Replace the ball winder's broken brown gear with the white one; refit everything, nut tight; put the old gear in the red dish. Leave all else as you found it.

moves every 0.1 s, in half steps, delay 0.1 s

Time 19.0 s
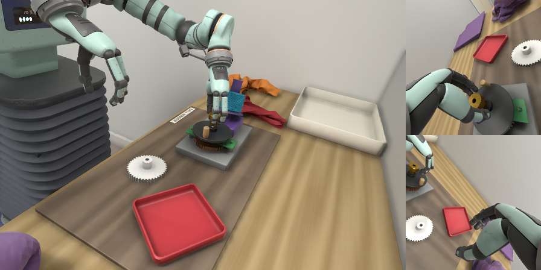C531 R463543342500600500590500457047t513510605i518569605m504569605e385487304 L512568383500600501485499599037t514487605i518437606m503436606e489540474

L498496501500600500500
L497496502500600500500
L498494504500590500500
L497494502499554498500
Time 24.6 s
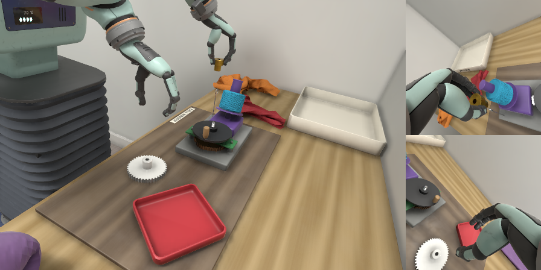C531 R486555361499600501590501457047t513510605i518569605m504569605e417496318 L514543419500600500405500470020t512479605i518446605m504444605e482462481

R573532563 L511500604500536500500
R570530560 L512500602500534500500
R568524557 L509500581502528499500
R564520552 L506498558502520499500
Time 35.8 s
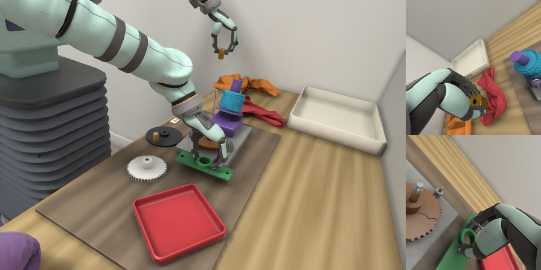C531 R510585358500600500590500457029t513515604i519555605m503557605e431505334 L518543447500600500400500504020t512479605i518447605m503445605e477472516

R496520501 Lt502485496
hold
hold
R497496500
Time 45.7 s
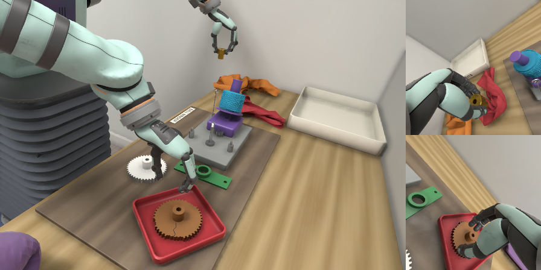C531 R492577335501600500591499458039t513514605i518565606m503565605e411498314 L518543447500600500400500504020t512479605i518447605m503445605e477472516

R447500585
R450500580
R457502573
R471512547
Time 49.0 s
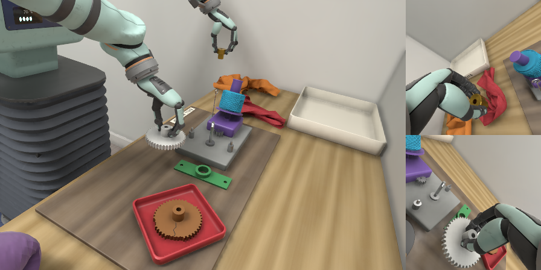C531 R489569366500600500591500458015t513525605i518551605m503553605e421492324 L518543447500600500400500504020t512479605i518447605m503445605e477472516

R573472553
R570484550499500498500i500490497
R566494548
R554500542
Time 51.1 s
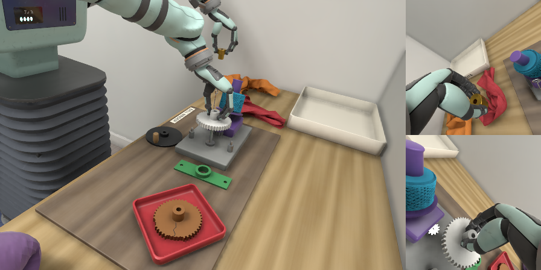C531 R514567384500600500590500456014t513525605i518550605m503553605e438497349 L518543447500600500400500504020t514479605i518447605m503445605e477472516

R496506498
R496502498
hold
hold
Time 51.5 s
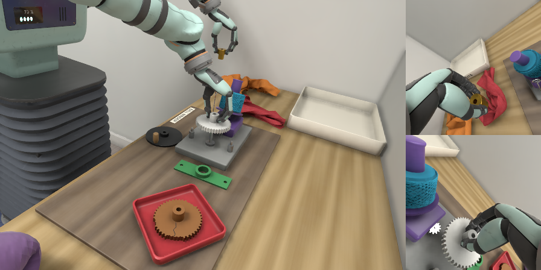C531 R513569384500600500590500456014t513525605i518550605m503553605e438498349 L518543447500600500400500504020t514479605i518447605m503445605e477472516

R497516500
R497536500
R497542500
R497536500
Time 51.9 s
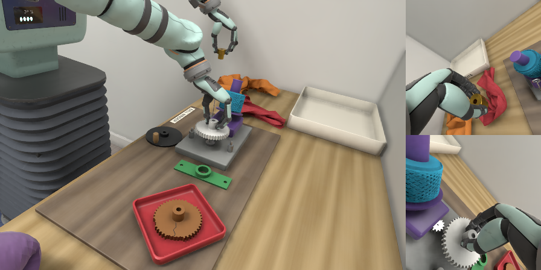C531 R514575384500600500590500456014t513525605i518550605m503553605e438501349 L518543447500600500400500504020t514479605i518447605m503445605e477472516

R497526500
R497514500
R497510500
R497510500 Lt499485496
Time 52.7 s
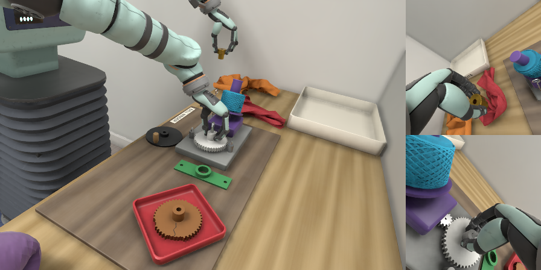C531 R514582384500600500590500457014t513525605i518550605m503553605e439507351 L518543447500600500400500504020t512479605i518447605m503445605e477472516

Rt500499500i500501500m500501500
Rt500499500i500501500m500501500
R497496500t500498500i500502500m500502500
R497492500t500498500i500502500m500503500
R496472498t500495500i500507500m500506500
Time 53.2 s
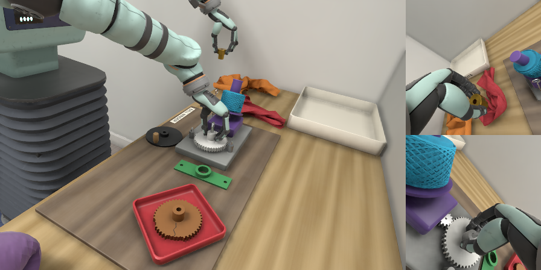C531 R514582384500600500590500457019t513522605i518553606m503555605e439507351 L518543447500600500400500504020t512479605i518447605m503445605e477472516

R496448498t500490500i500513500m500511500e496474491
R495434494t500486500i500516500m500515501e494470485
R494434482i499514500
R489456453m500507500
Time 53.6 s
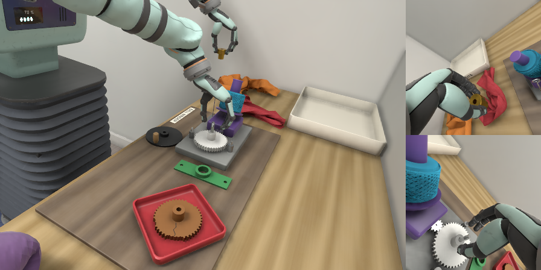C531 R513571383500600500590500457043t513511605i518567606m503568606e438501348 L518543447500600500400500504020t512479605i518447605m503445605e477472516

R486480425 Lt502485496
R483498408
R483508408500498500500
R487528432
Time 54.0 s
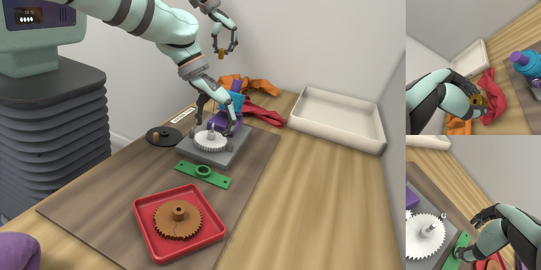C531 R511568366500600500590500457053t512507605i517572606m503572605e432497337 L518543447500600500400500504020t513479605i518447605m503445605e477472516

R490548460
R496552481
R496546495
R497528500
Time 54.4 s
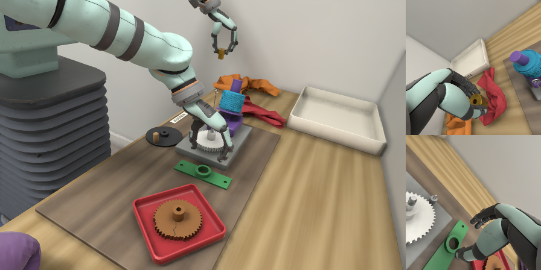C531 R510578358500600500591500458053t512507605i517572606m503572605e429503332 L518543447500600500400500504020t513479605i518447605m503445605e477472516

hold
hold
hold
hold
R498516501500498500500t500502500i500499500m500497500
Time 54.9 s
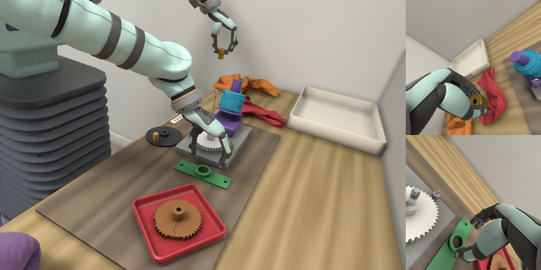C531 R510581358500600500591500458053t512507605i517572606m503572605e430505332 L518543447500600500400500504020t513479605i518447605m503445605e477472516

R498534501500496500500t500504500i500497500m500495500
R497536500t500504500m500495500
R497532500502498499500t500504500i500496500m500495500
R497520500t500504500i500496500m500495500
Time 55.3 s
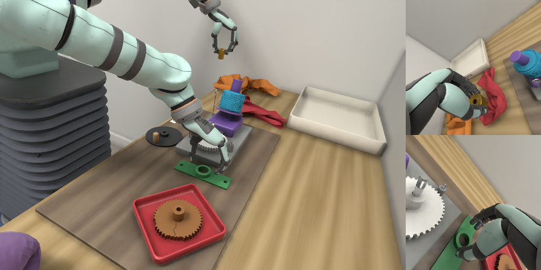C531 R510587358500600500591500459047t513510605i517570606m503568605e430510333 L518543447500600500400500504020t513479605i518447605m503445605e477472516

R496508501t500504500i500496500m500495500
Rt500504500i500495500m500495500
Rt500504500i500495500m500495500
Rt500504500i500494500m500495500
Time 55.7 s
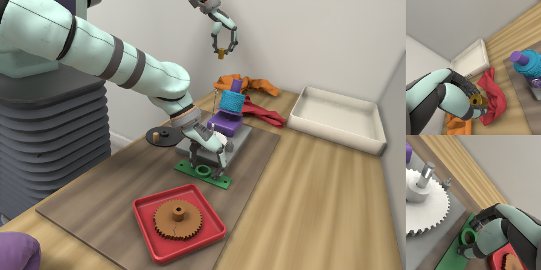C531 R510590359500600500592500460039t512513605i517566606m503562605e430512333 L518543447500600500400500504020t513479605i518447605m503445605e477472516

Rt500500499i500493500m500495500
Ri500493500m500499500
Ri500493500
Rt500501500i500492499
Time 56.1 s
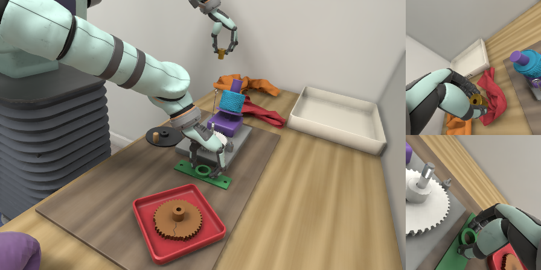C531 R510590358500600500592500460034t512513604i517559606m503559606e430512333 L518543447500600500400500504020t513479605i518447605m503445605e477472516

Ri500492499
R496492498t500503500i500496499m500498499
R496480498t501510499i500495498m500497499
R497456500t501515498i500493498m500496499
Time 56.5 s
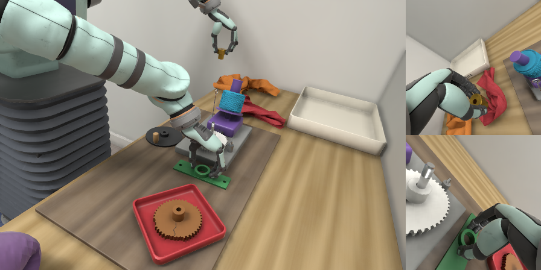C531 R510589358500600500592500460032t512512604i517555606m503558605e430511333 L518543447500600500400500504020t513479605i518447605m503445605e477472516

R497436500t501510499i500495499m500498500
R497422500t501510499i500494498m500497499
R497416502i500493498
R499428516500502500500
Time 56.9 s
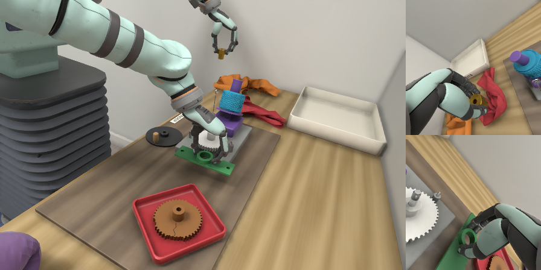C531 R510577358500600500592500460030t512514604i518556606m503558605e429503331 L518543447500600500400500504020t513479605i518447605m503445605e477472516

R503446533
R508468557500502500500
R511486577500504500500
R511492582
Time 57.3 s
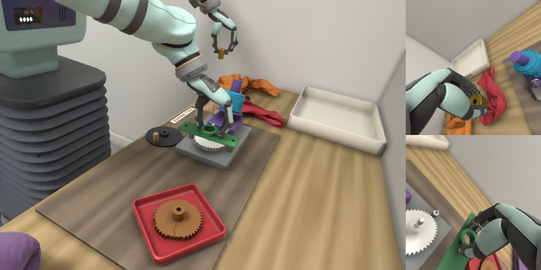C531 R511566366500600500591500459030t512514604i518555605m503557605e431496335 L518543447500600500400500504020t513479605i518447605m503445605e477472516

R509498576e528514554
R505506554500500500500e520520540
R501516532t501511498i499493498
R500524513t501510498
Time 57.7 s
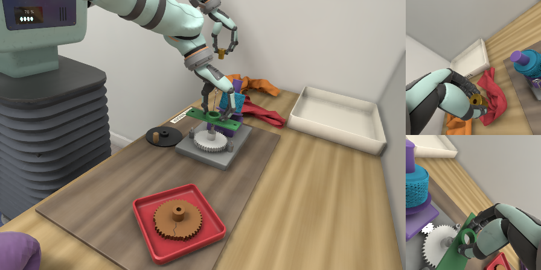C531 R514566382500600500590500457030t512514604i518555605m503557605e437497347 L518543447500600500400500504020t513479605i518447605m503445605e477472516

R498530501m501497499
R496528498
R497520500t501510499
R497510500
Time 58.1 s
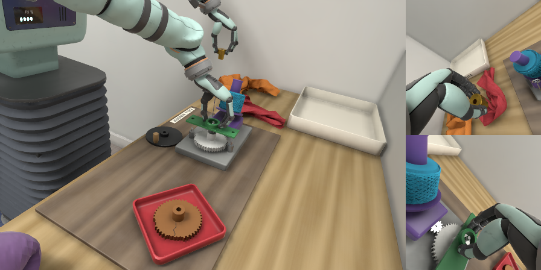C531 R514573384500600500590500457030t512514604i518555605m504557605e438501349 L518543447500600500400500504020t513479605i518447605m503445605e477472516

hold
hold
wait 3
R497498500
R500500500
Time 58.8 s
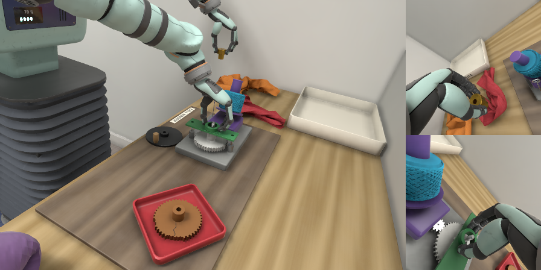C531 R514574384500600500590500457030t513514604i518555605m504557605e438503349 L518543447500600500400500504020t513479605i518447605m503445605e477472516

R500504500
R497506500
R496504498
R497504500
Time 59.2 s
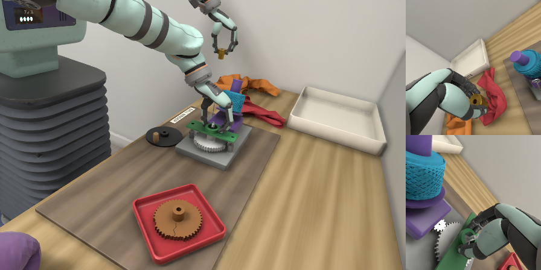C531 R514576384500600500590500457030t513514604i518555605m504557605e438504349 L518543447500600500400500504020t513479605i518447605m503445605e477472516

R497506500
R497506500
R497506500
R497506500
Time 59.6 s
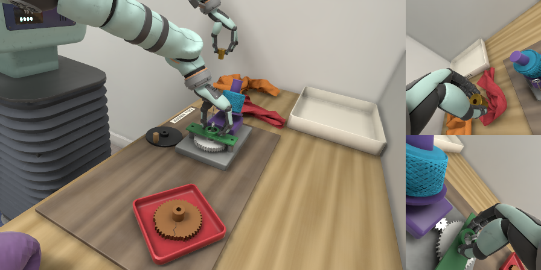C531 R514578384500600500590500457030t513514604i518555605m504557605e438505350 L518543447500600500400500504020t513479605i518447605m503445605e477472516

R497506500
R497506500
hold
hold
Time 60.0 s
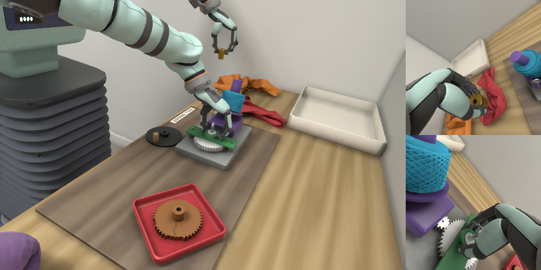C531 R514580384500600500591500457030t513514604i518555605m504557605e439507350 L518543447500600500400500504020t513479605i518447605m503445605e477472516

Rt501508499i500496499m500498499
Rt500503500i500499500m500499500 Lt500485496
R496496498500498500500t500499500i500501500m500501500
Rt500499500i500501500m500501500
Rt500498500i500502500m500502500
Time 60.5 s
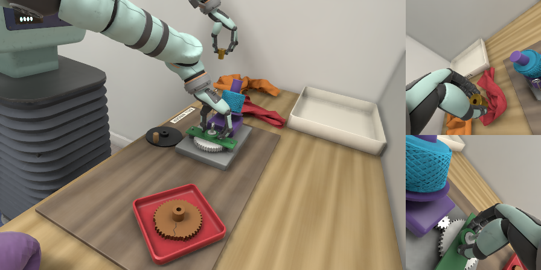C531 R514580384500600500591500458032t513513605i518556606m504558605e439506350 L518543447500600500400500504020t512479605i518447605m503445605e477472516

R497492500t500498500i500502500m500503500
R497472500t500496500i500504500m500504500
R496448501500502500500t500498500i500507500m500505500
R485438504t500501500i500507500m500504500
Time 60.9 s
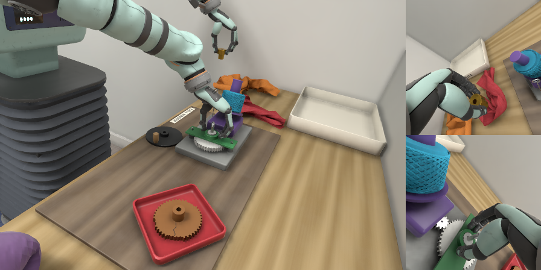C531 R514576384500600500591500458039t513510605i518560606m504562605e438502349 L518543447500600500400500504020t512479605i518447605m503445605e477472516

R473442508t500503500m500503500
R445464517t500503500
R418488527
R406506531e490488480
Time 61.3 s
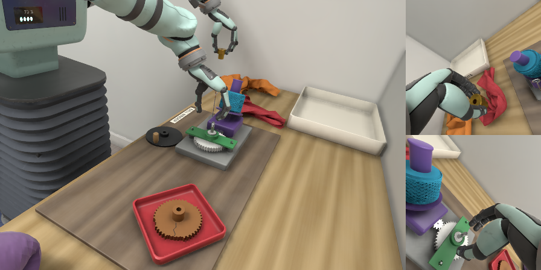C531 R506567387500600500591500457041t513512605i518566606m504565605e436493345 L518543447500600500400500504020t512479605i518447605m503445605e477472516

R403516531t500501500e494494489
R413530528e499506496
R430542523e505518504
R456550515
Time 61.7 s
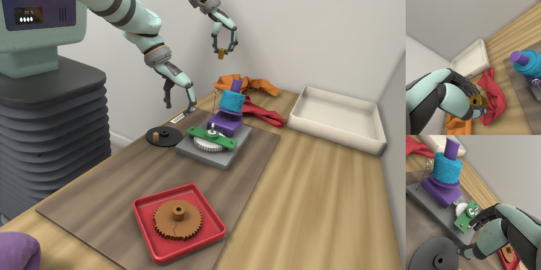C531 R487572393501600500591499457041t513513605i518566606m504565605e435494344 L518543447500600500400500504020t512479605i518447605m503445605e477472516

R482546506
R493526500
hold
R497498500
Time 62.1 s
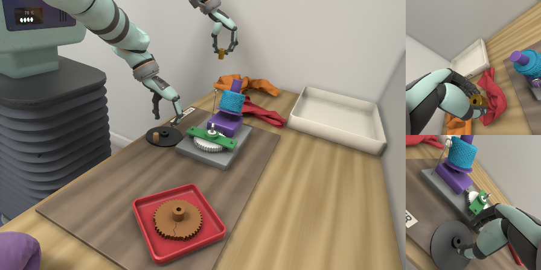C531 R483580394500600500590500457040t513513605i518566606m504565605e436498345 L518543447500600500400500504020t512479605i518447605m503445605e477472516

hold
R497500500t500503500i500496500m500498500
R499516498t500505500i500494500m500495500
R499532498t500505500e506520511
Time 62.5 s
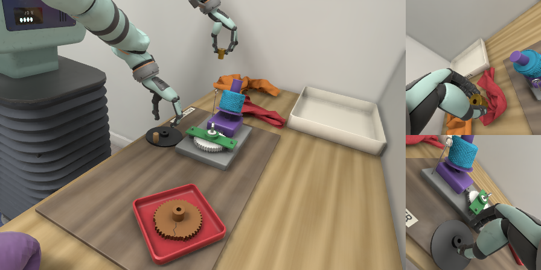C531 R483581394500600500591500457038t513514605i518564606m504565605e437499345 L518543447500600500400500504020t512479605i518447605m503445605e477472516

R499536498t500505500i500494500m500495500e508514517
R497532500t500504500i500494500m500495500
R497520500t500504500i500494500m500495500
R497506500t500504500i500494500m500495500
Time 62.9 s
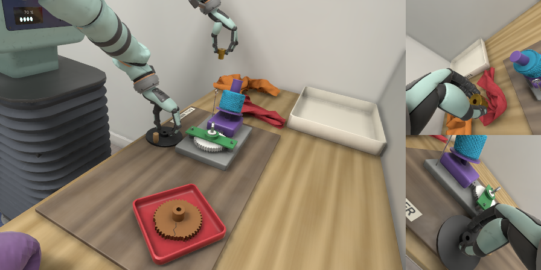C531 R483589394500600500590500457025t513519605i518557606m504558605e438502348 L518543447500600500400500504020t512479605i518447605m503445605e477472516

R497500500t500505500i500494500m500495500
Rt500500499i500493499m500495500
R497502500i500492499m500495500
Rt500504499i500497499m500499500
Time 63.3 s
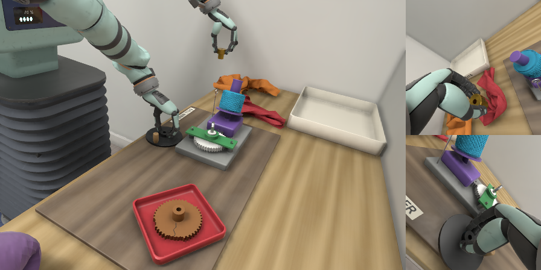C531 R483590394500600500590500457019t513520605i518551606m504553605e438502348 L518543447500600500400500504020t512479605i518447605m503445605e477472516

Rt500511498i499495498m500499499 Lt502485496
Rt501516496i499493497m500498498
Rt501517496i499491497m500497498
R496500498t501515496m500496498
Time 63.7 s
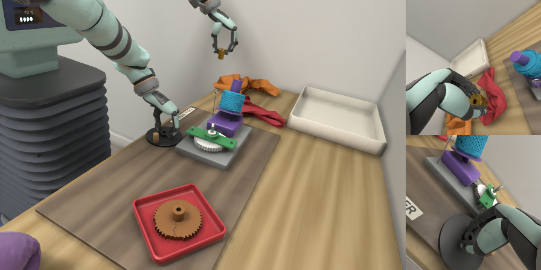C531 R483590394500600500590500457017t513522604i518550605m504553605e438502348 L518543447500600500400500504020t513479605i518447605m503445605e477472516

R496492498
R496482498
R497458500t501512497i500492497
R498436501t501510498i500493498m500497499
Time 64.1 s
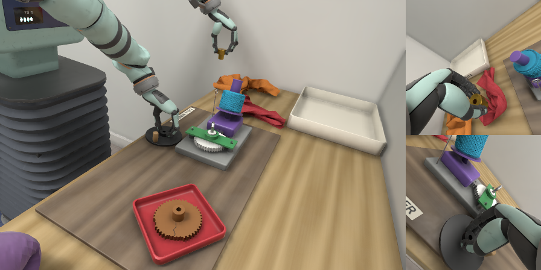C531 R483588394500600500591500457017t513523604i517550606m503553605e438501348 L518543447500600500400500504020t513479605i518447605m503445605e477472516

R502422499
R508420494t501512497i499492498m500496499
R530434487t501514497i499491497
R557452479t501514496m500495498
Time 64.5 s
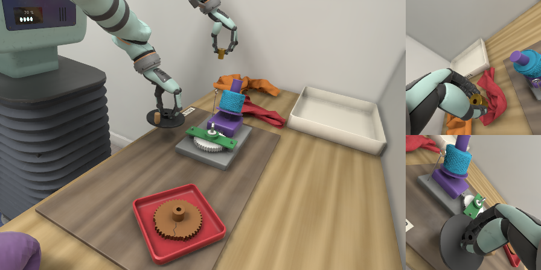C531 R485571394500600500591500458017t513522604i518550606m503553605e435488345 L518543447500600500400500504020t513479605i518447605m503445605e477472516

R572470473
R575482471
R574492472
R568498474
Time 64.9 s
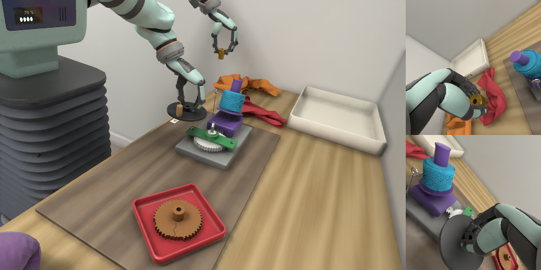C531 R501566388499600500590501457016t513523604i518550606m503553605e436490347 L518543447500600500400500504020t513479605i518447605m503445605e477472516

R556502478
R542502483
R523500490
hold
